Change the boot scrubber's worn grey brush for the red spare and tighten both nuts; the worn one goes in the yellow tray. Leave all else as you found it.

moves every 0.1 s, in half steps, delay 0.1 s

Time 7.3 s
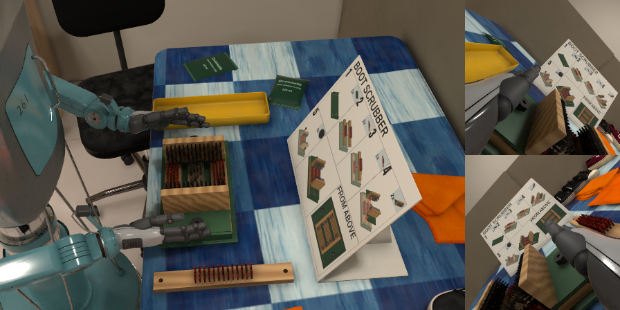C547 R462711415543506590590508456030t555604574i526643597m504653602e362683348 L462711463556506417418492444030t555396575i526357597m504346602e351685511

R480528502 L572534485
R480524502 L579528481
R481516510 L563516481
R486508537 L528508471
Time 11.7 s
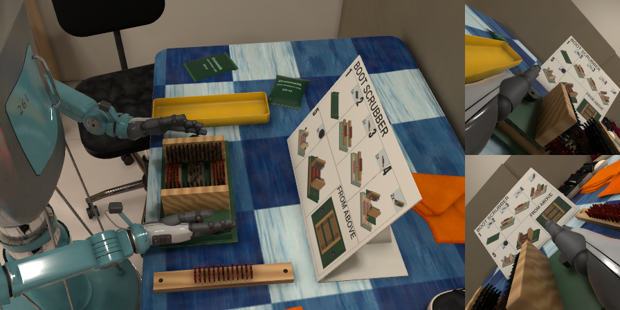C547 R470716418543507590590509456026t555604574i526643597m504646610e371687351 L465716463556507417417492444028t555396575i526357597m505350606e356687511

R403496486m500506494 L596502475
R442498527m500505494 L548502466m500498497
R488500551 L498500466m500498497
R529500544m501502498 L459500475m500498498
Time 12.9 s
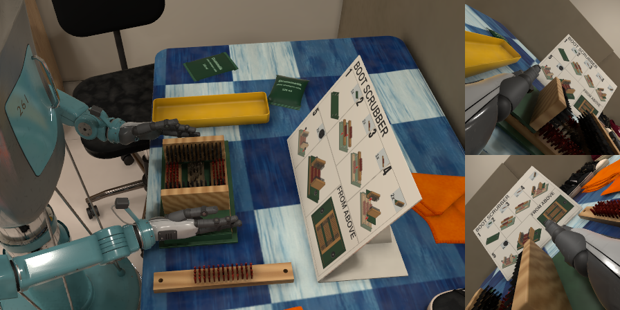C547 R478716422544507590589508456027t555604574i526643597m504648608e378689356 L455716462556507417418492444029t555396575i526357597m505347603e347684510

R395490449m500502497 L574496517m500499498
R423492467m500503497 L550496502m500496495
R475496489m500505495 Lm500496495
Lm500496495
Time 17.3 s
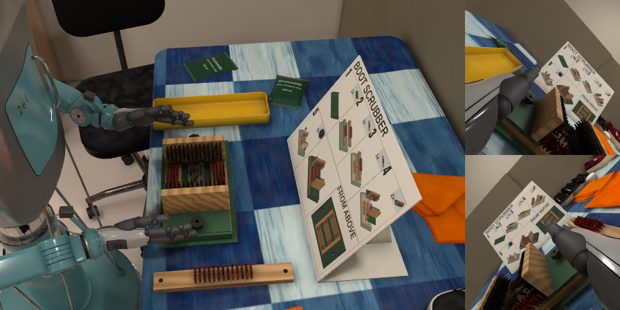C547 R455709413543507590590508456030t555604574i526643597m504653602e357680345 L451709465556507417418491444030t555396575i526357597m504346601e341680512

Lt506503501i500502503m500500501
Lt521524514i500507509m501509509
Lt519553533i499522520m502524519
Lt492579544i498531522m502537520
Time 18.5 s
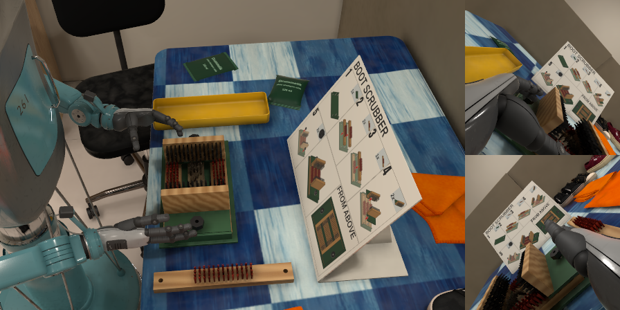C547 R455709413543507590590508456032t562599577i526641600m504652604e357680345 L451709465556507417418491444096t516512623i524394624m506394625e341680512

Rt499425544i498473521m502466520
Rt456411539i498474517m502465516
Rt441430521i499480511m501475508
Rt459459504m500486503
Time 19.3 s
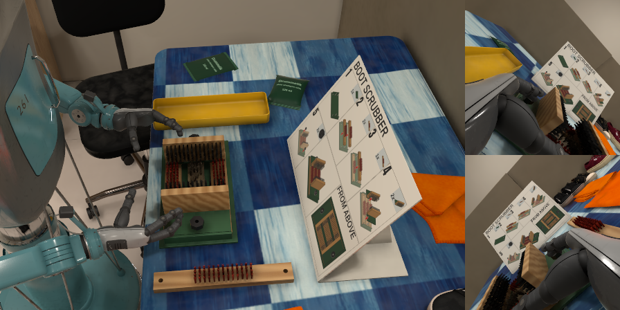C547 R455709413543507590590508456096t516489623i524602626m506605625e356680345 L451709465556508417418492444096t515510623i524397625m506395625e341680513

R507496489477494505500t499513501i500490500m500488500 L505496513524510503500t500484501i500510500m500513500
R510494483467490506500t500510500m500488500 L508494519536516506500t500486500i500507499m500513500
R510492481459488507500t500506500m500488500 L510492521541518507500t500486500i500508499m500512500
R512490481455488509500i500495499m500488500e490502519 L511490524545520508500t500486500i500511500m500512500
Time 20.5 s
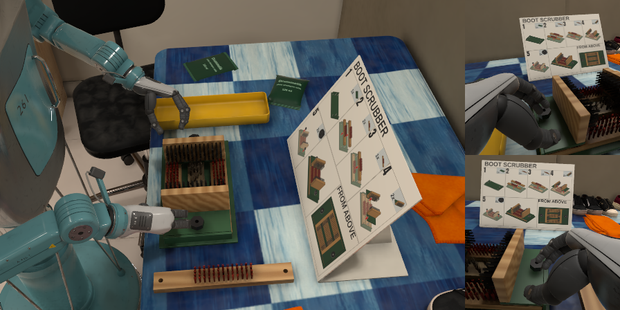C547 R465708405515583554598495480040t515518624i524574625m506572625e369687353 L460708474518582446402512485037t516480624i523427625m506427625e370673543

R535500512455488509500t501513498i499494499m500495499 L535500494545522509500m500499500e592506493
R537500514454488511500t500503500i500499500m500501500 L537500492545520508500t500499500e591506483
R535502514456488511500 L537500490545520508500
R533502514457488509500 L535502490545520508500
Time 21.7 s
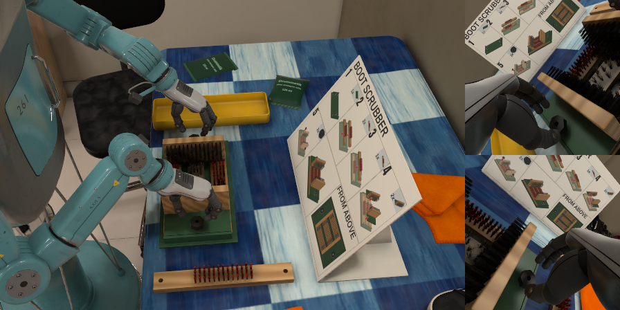C547 R477710408500600500600500497038t515521624i524573625m506573625e403689362 L472710473500600500401500516038t515480624i523427625m506426625e403674533

R500502500500504500500 L500500500
R500502500500516500500e506498501 L500506500500502500500
R500504500500528500500e516496500 L500512502
R500504500500536500500e522494505 L498514502500502500500
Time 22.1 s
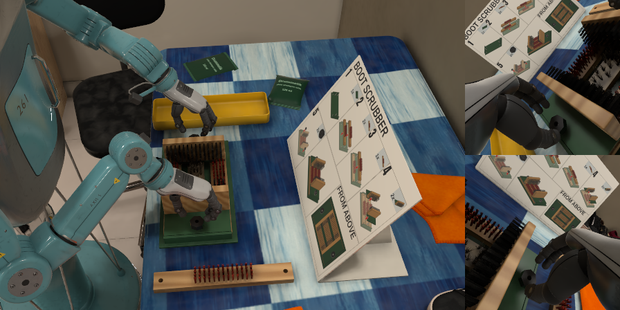C547 R477710408500600500599500486038t515521624i524573625m506573625e405688363 L472711473500600500401500517038t515480624i523427625m506426625e403674534

R500506500500542500500 L498516500500504500500
R502504502500544498500e508502537 L500516500
R500506502500544500500 L500516500
R500504500500544500500 L500516500
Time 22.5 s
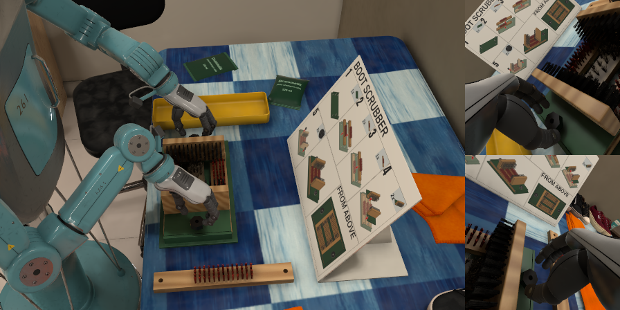C547 R477711408500600501590500456038t515521624i524573625m506573625e407688370 L472714473500600500402500519038t515480624i523427625m506426625e402675534

R500506500500542500500 L500514500
R500512502498540500500 L500512500
R500520502498532500500 L500510500
R502528500500518500500 L500510500
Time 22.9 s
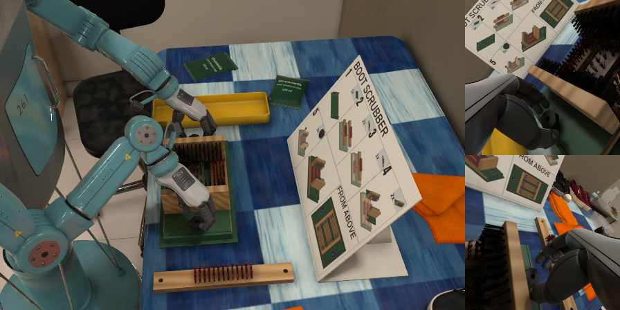C547 R477714409500600500574500432038t515521624i524573625m506573625e407688379 L472717473500600500402500519038t515480624i523427625m506426625e401675533

R500532498
R500520500 L500504498
hold
hold
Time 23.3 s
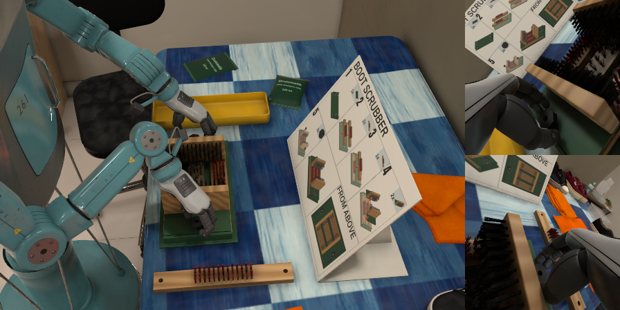C547 R477718408500600500572500430038t515521624i524573625m506573625e406688379 L472718473500600500402500519038t515480624i523427625m506426625e401676533

hold
Rt500503500i500496500m500496500 Lt500496500i500504500m500503500
Rt500504500i500495500m500495500 Lt500495500i500505500m500505500
Rt500504500i500495500m500495500 Li500505500
Rt500504500i500495500m500495500 Lt500496500i500505500m500505500
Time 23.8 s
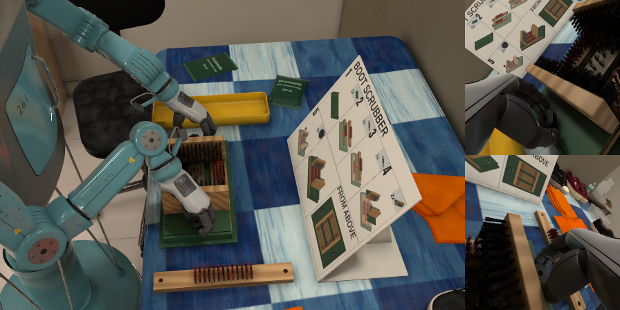C547 R477718408500600500572500430031t515523624i524569626m506569625e406688379 L472718473500600500402500519031t515476624i523431625m506430625e401676533

Rt500504500i500495500m500495500 Lt500496500i500505500m500505500
Rt500504500i500494500m500495500 Lt500496500i500505500m500505500
Rt500504500i500497500m500500499 Lt500499500i500506500m500505500
Rt500502499i500498499m500498499 Lt500499500i500501500m501500500
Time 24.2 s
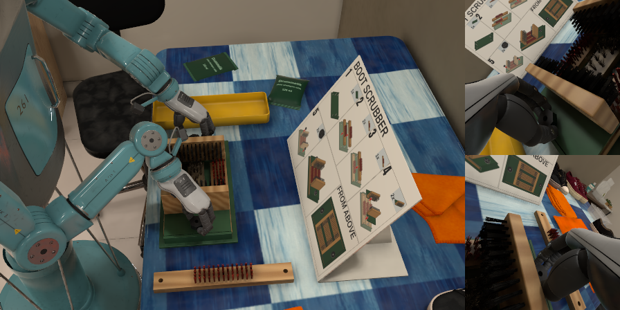C547 R477718408500600500572500430023t515527625i524564626m506565626e406688379 L472718473500600500402500519023t515473625i524436626m506435625e401676533

Rt500506499i499497499m500496499 Lt500494499i500502499m500501499
Rt501507498i499496499m500495499 Lt501489497i499504498m500503498
R498500500500492500500i499495499 L500500500500492500500t501488497i499505498m499504498
R500500500500472500500t501507498 L500498500500472500500t501490497
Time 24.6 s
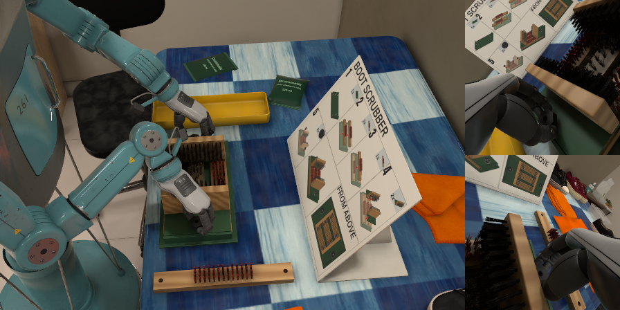C547 R477718408500600500572500431022t515528624i524564626m506565626e405689378 L472718473500600500402500518021t515472624i524436625m506435625e401676533

R500500500500454500500e497502445 L500498500500454500500t501490497i499507498m500505498
R498498500500444500500 L500498500500444500500
R500498500500442500500 L500500500500442500500t501490498m500505499
R500498500500444500500 L500500500500444500500e507522444
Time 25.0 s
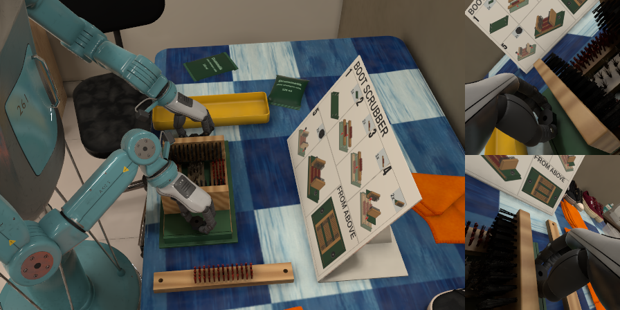C547 R477718408500600500591500459022t515528624i524564626m506565625e405689366 L472718473500600500401500484021t515472624i524436625m506436625e400682522

R500498500500452500500 L500498500502450500500
R500498500502472500500 L500496500502470500500
R500494500 L500494500
R500488500 L500490500
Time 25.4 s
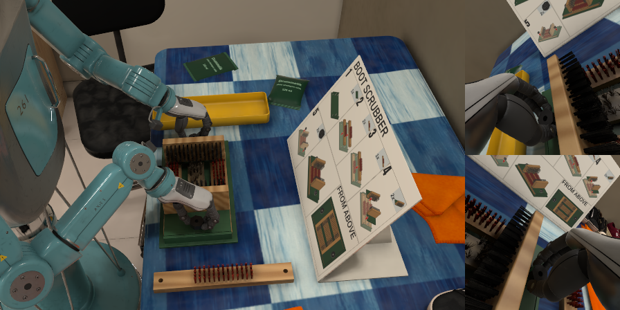C547 R477717408500600500599500486022t515528624i524563626m506565625e405687359 L472717473500600500410500457021t515472624i524436625m506436625e401684515

R500484500500496500500 L500484500500508500500
R500482500500480500500 L500482500500526500500
R500482498500466500500 L500482500500542500500
R500486498500462500500 L500486500500548500500
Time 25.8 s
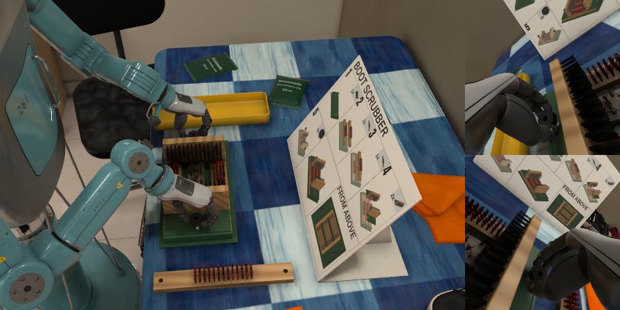C547 R477714408500600500600500496022t515528624i524563626m506565625e406686355 L472714473500600500405500468021t515472624i524437625m506436625e401682520

R500492500500466500500 L500490500500544500500
R500496500500480500500 L500496500500526500500
hold
hold
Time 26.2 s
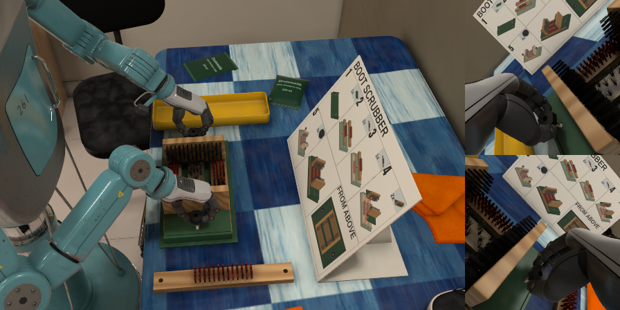C547 R477712408500600500599500516022t515528624i524563626m506565625e407684351 L472712473500600501400500493021t515472624i524437625m506436625e401680526

R485500478e487492472 L481502520e483492526
R467504454 L462504544498500500500
R453512436 L446512560
R450526431 L444526564
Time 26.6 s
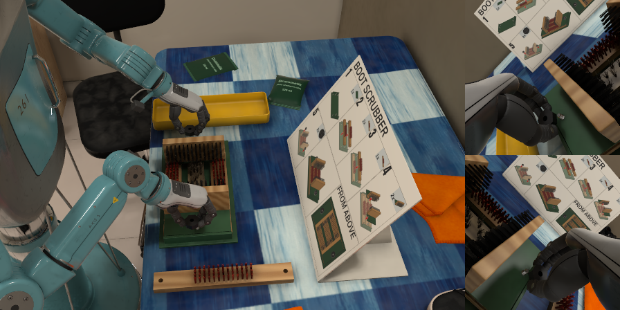C547 R473713402500600500599500516022t515528624i524563626m506565625e401682341 L467713479500600500400500493021t515472624i524437625m506436625e394677535

R465550454 L460550544
R486568480 L484568518
R498558496 L497560506
R500536500 L500538502
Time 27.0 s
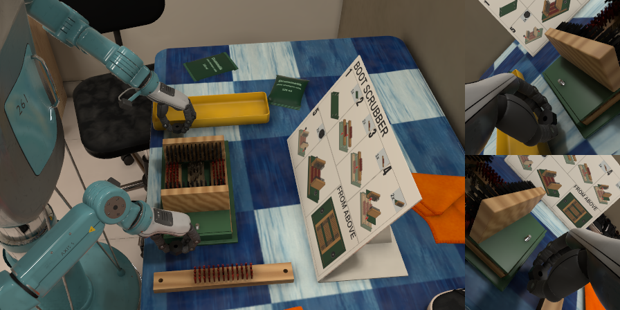C547 R467724394500600500599500516022t515528624i524563626m506565625e393681336 L460724487500600500400500493021t515472624i524437625m506436625e385676539

R498518500 L498516500
L498506498
hold
L500502500
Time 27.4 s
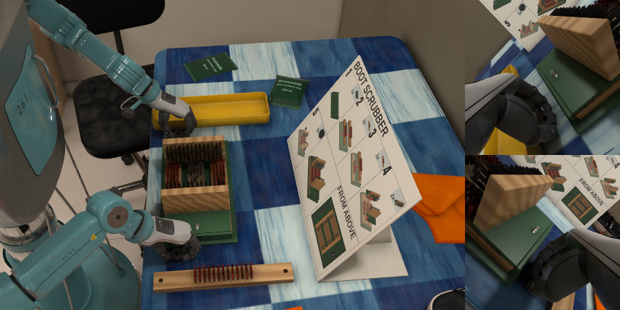C547 R467727394500600500599500516022t515527624i524563626m506565625e392681336 L460727486500600500400500493021t515472624i524437625m506436625e384676538

Rt501505499i500497499m500497499 Lt501492498i499504499m500503499
Rt500502500i500499500m500499500 Lt500497500i500501500m500501500
Rt500499500i500501500m500501500 Lt500501500i500499500m500499500
Rt500499500i500501500m500502500 Lt500501500i500499500m500499500
Rt500498500i500502500m500502500 Lt500502500i500498500m500498500
Rt500498500i500503500m500503500 Lt500502500i500498500m500497500
Rt500494500i500507500m500506500 Lt500505500i500494500m500494500
Rt500489500i500512500m500511500 Lt500510500i500489500m500489500
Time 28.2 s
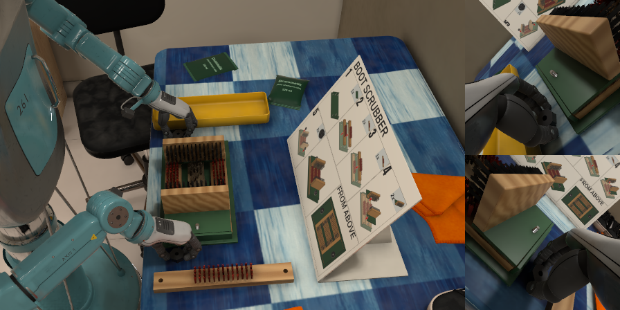C547 R467727394500600500599500516028t515525624i524567626m506568626e392681336 L460727486500600500400500493027t515475625i524434625m506433625e384677538

Ri500512500m500510500 Lt500510500i500488500m500489500
hold
hold
hold
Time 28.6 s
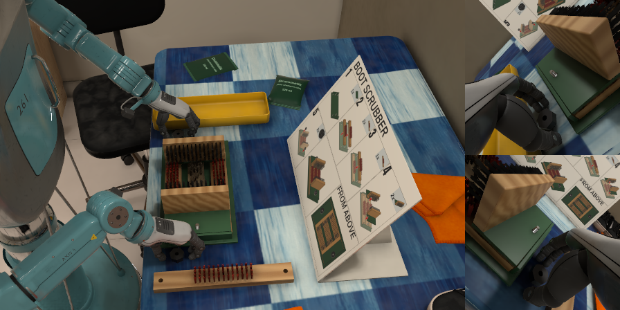C547 R467727394500600500599500516050t515514624i524580626m506579626e392681336 L460727486500600500400500493049t515485625i524421625m506421625e384677538

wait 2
R500496500 L500496500
R500476500 L500476500
R502454500500496500500 L502452500500504500500e516486516
R507440505500478500500 L507438495500524500500
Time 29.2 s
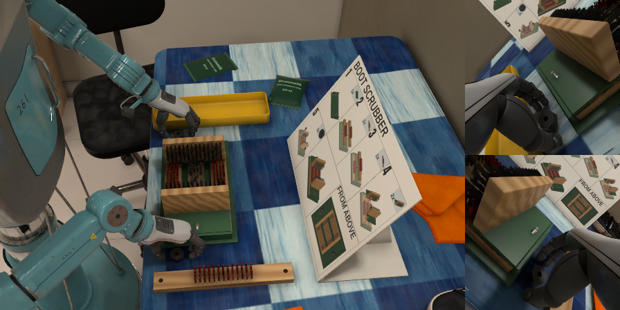C547 R467724394500600500599500516051t515514624i524580626m506579626e393681336 L460724486500600500400500493050t515486625i524421625m506421625e386675540

R511438511500460500500 L513436490500544500500
R514442514500450500500 L518444488500554500500
R514450514500446500500 L518450488500556500500
R516452514500446502500 L518454488500558500500
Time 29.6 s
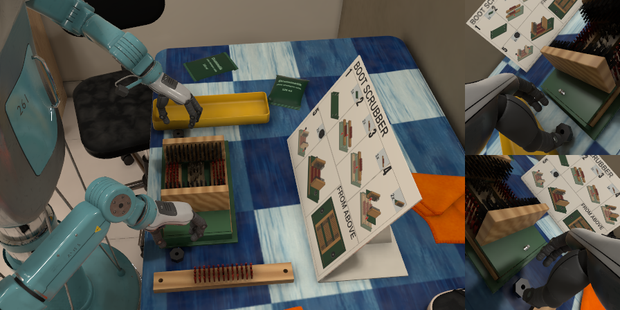C547 R469711396501600500590499544051t515514624i524580626m506579626e403673328 L463711484500600500403500525050t515486625i524421625m506421625e393666548

R516454516500446502500 L518456486498558502500
R516458520502444500500 L518458482498558502500
R515464524502444500500 L517462478498558500500
R512470534502444500500 L518470468500558500500
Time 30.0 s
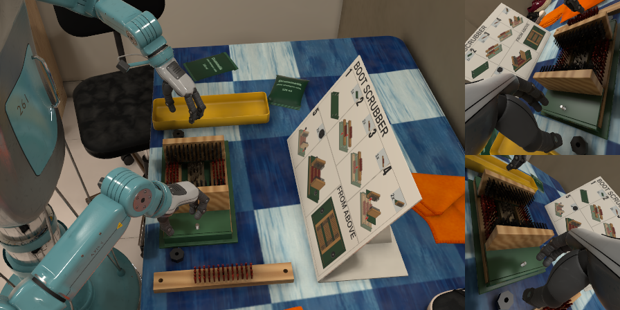C547 R472702400500600500565500576051t515514624i524580626m506579626e415666326 L466702481500600500422500563050t515486625i524421625m506421625e402658551

R511478546500444500500 L519478458500558500500
R509488556500446500500 L518488448498558500500
R509494561500446500500 L517496440498558500500
R508500567500446500500 L516500433500556500500
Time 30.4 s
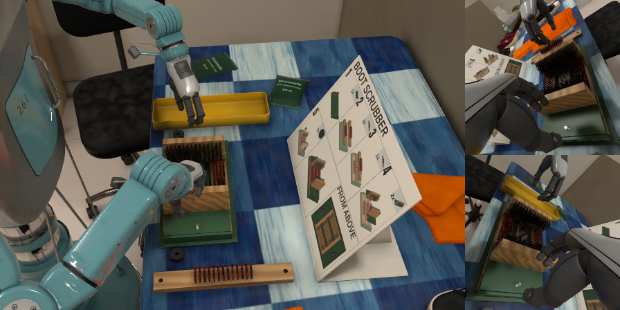C547 R474698410500600500529500596051t515514624i524580626m506579626e427664334 L470698472500600500455500590050t515486625i524421625m506421625e414658544

R506504567500450500500 L516502433500552500500
R506504553500460500500 L512504447500542500500
R504502537500474500500 L508504465500530500500
R500500518500488500500 L504502482
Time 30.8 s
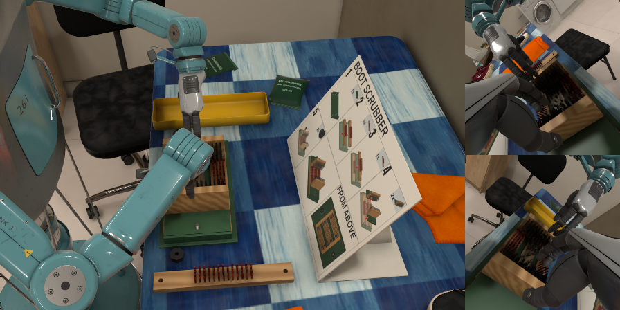C547 R476699422500600500496500600051t515514624i524580626m506579626e436664346 L473699459500600500489500599050t515486625i524421625m506421625e425658533

R499500506500496500500 L501500494500504498500
hold
L500500500500500500500
hold
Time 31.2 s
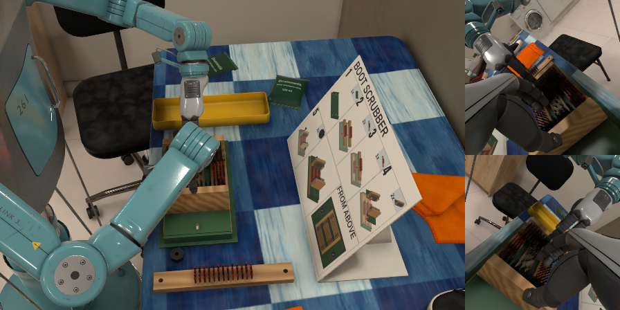C547 R476699424500600500493500600051t515514624i524580626m506579626e437664346 L474699458500600500493500600050t515486625i524421625m506421625e426658532

R500504498 L500504500
R500524498 L498524500
R500544498 L498544500
R500550498 L498550498
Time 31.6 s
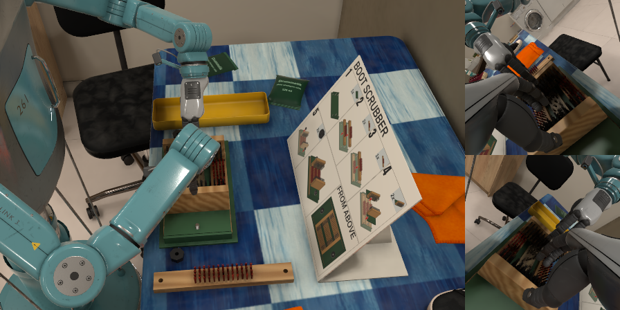C547 R476702424500600500493500600051t515514624i524580626m506579626e435665347 L473702458500600500493500600050t515486625i524421625m506421625e425660532

R500544498 L500542498
R500526500 L498526500
hold
R500502500
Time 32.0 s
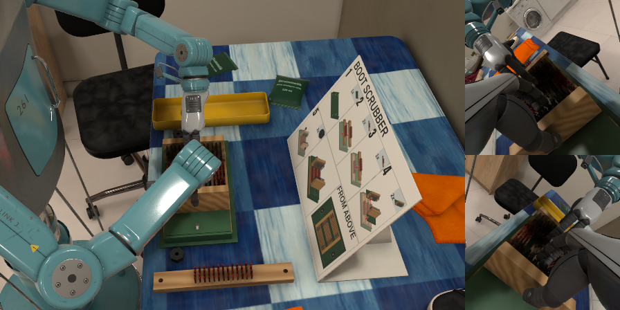C547 R476709424500600500493500600051t515514624i524580626m506579626e434667347 L473709457500600500493500600050t515486625i524421625m506421625e423662531

L500500500
hold
hold
Rt500506500i500494500m500495500 Lt500494500i500505500m500505500
hold
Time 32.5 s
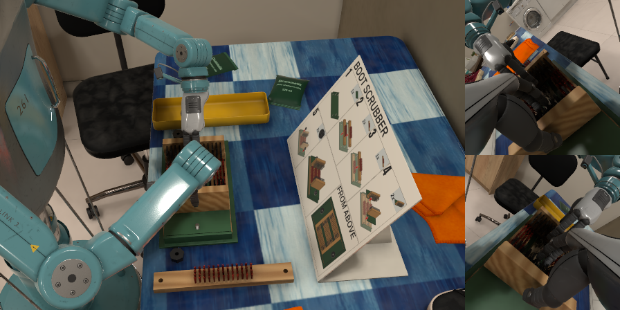C547 R476709424500600500493500600048t515515624i524578626m506578626e434667347 L473709457500600500493500600048t515485625i524422626m506422625e423662531

Ri500494500m500494500 Lt500494500i500505500m500505500
Rt500504500i500493500m500494500 Lt500495500i500505500m500505500
Rt500504500i500498500m500499500 Lt500500499i500505500m500505500
Rt500502500i500497499m500498499 Lt500497499i500502499m500502499
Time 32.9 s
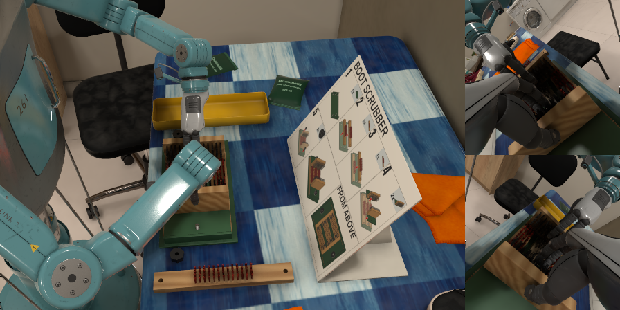C547 R476709424500600500493500600039t515519625i524573626m506574626e434667347 L473709457500600500493500600039t515481624i524427626m506427626e423662531

Rt501509498i499495498m500496498 Lt501490498i499504499m500503498
Rt501514497i499492498m500492498 Lt501483497i499506499m500505498
R500492500t501515497i499491499m500492498 L500492500t501483497m500506498
R500482500t501516497i499491499 L500482500i499508499m500507499
R500466500 L502466500m500508498
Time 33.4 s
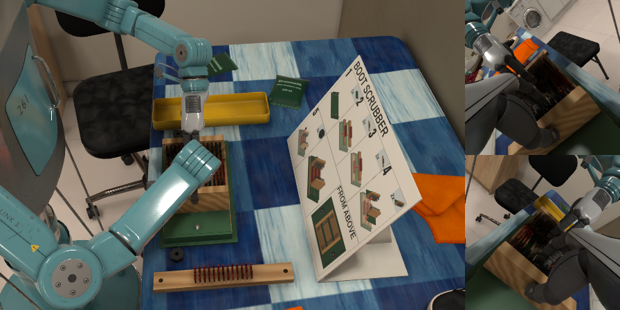C547 R476708424500600500493500600037t515520624i524572626m507572625e434667347 L473708457500600500493500600037t515478624i524427626m506427625e424662531

R500450500i499491498 L500452500
R512444497502510500500 L512444503500490500500
R531452492502530500500 L531452512502470500500
R550468488500546500500 L546468520502454500500
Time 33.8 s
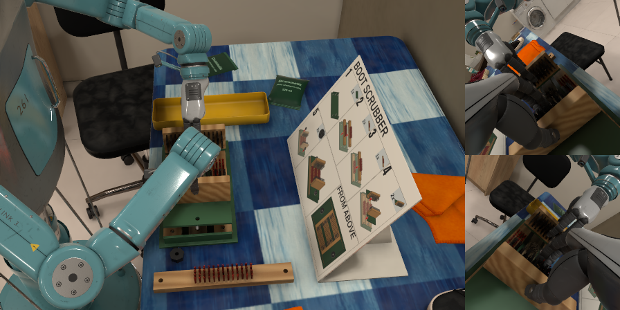C547 R479698423500600501503499600037t515520624i524572626m507572625e436664345 L476698459500600500483500599036t515479624i524427626m507427625e425658533

R558482485500554500500 L554482523500446500500
R562492485500556500500 L558490523498444500500
R562496485500558500500 L560494523500442500500
R562496487500558500500 L560496521500442500500
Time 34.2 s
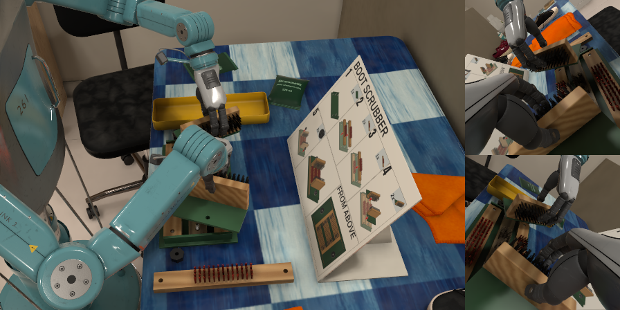C547 R492696420500600501543500591037t515520624i524572626m507572625e437664346 L488696464499600500445500584036t515479624i524427626m507427625e425658533

R559498491500558500500 L560498519500442498500
R561500495498558498500 L559502515500442498500
R563502498498558498500 L559504511502442500500
R560504501500558500500 L560506507502442500500
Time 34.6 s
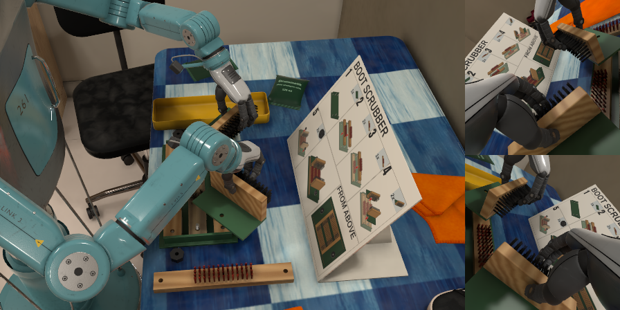C547 R505696418500600500576500565037t515520624i524572626m507572625e439665351 L501697467499600500415499553036t515479624i524427626m507427625e428659528

R560508505500558500500 L562506503500442498500
R560508507498558498500 L562508501500442498500
R560510507498558498500 L560510501502442498500
R554526506500552500500 L552526500502448498500
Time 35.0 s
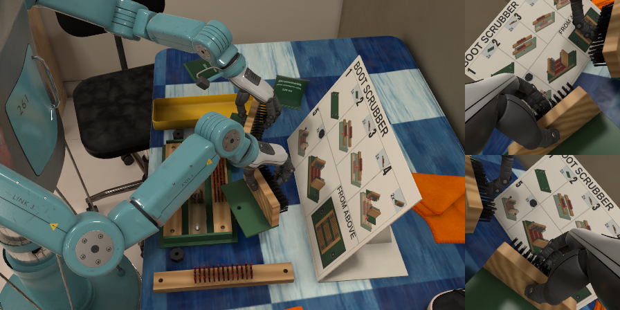C547 R518699419500600501596500527037t515520624i524572626m507572625e442665364 L514699468499600500401499513036t515479624i524427626m507427625e434660516

R539556507500540500500 L540554501502460500500e514504447
R524570505498524498500 L524570501502476500500e505508460
R508564503 L508564499e497512475
R500546502 L500546498500498498500e493510487
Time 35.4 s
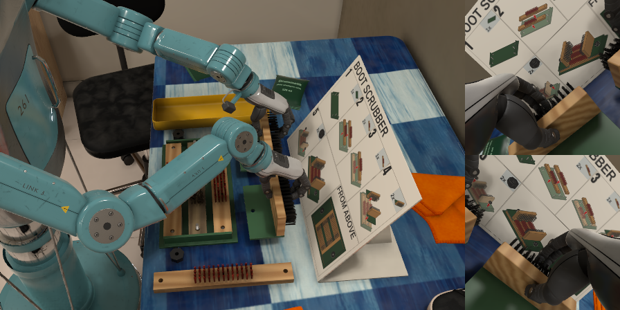C547 R524711420500600501600500507037t515520624i524572626m507572625e442666372 L520711468499600500400499493036t515479624i524427626m507427625e435661507

R498532500 L498530500
R500516500500500500500 L498516500
hold
hold
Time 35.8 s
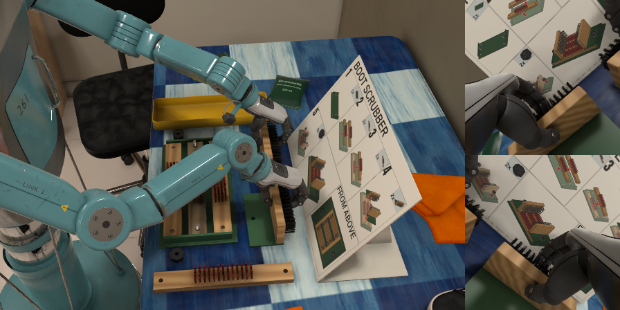C547 R524716420500600501600500507037t515520624i524572626m507572625e442666373 L520716468500600500400500492036t515479624i524427626m507427625e434662506

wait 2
R498500500t502512498i499494499m499494499 L500502500t501488498i500506499m499506499
Rt501504500i500498500m500498500 Lt500496500i500502500m500502500
Rt500499500i500501500m500501500 Lt500501500i500499500m500499500
Rt500499500i500501500 Lt500501500i500498500
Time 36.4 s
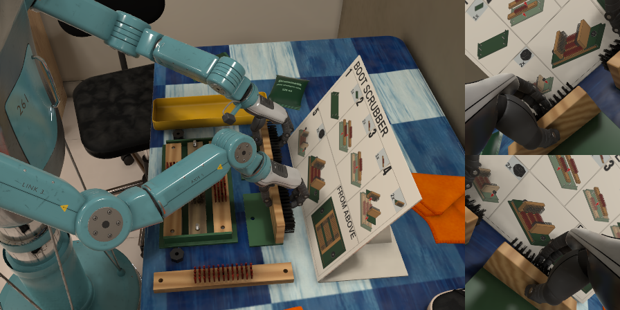C547 R524716420500600501600500507038t515519625i524572626m507573626e441666373 L520716468500600500400500493038t515480625i524427626m506427626e434662506

Rt500498500i500502500m500502500 Lt500501500i500498500m500498500
Rt500498500i500502500m500502500 Lt500502500i500497500m500497500
Rt500497500i500503500m500503500 Lt500503500m500497500
Rt500498500i500503500 Lm500499500
Rt500499500 Lt500501500
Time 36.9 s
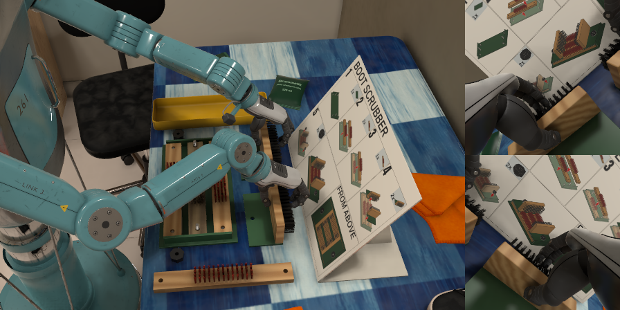C547 R524716420500600501600500507045t515516625i524576626m507576626e441666373 L520716468500600500400500493045t515483625i524423626m506423625e434663506

Rt500501500
R500496500 L500496500
R500474500 L500482500
R500450498500498500500 L500466500
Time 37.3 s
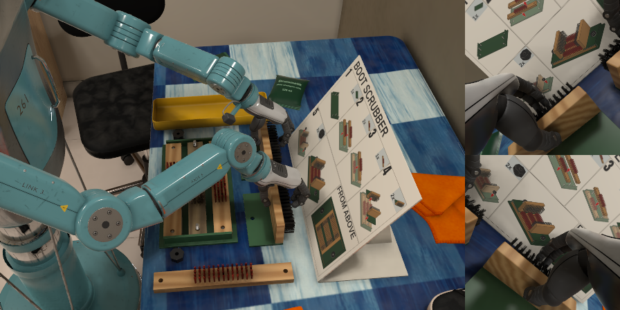C547 R524714420500600500600500507046t515517625i524577626m507577626e442666373 L520715468500600500400500493045t515484625i524423626m506423625e435662507

R493440489500488500500 L500452500
R483444478500476500500 L496448498
R470466462500458500500 L476458485
R462488451500444500500 L453472472
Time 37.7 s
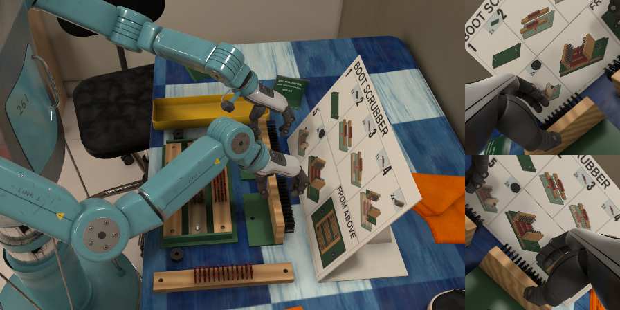C547 R520703415501600500597499524046t515517625i524577626m507577626e441665363 L518705467500600500400500493045t515484625i524423626m506423625e435661509

R456500444500440502500 L436486462
R456502444500438502500 L429496457
R456502446502438500500 L427502457e480522502
R456502446502438500500 L429504457
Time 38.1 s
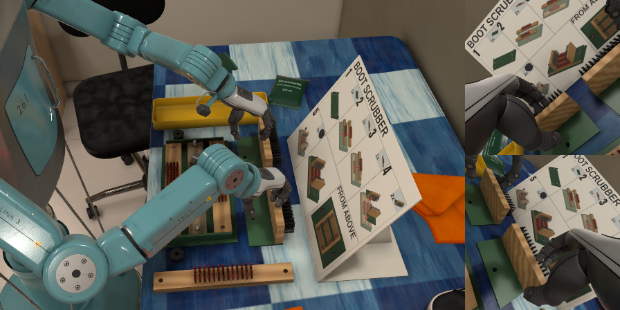C547 R511703404501600500577500564046t515517625i524577626m507577626e436664345 L504703458500600500400500493045t515484625i524423626m506423625e430666510

R456506444500438502500 L429506457
R456512444500438502500 L427508455
R458518445502438502500 L429512457
R458522445502438500500 L431514457
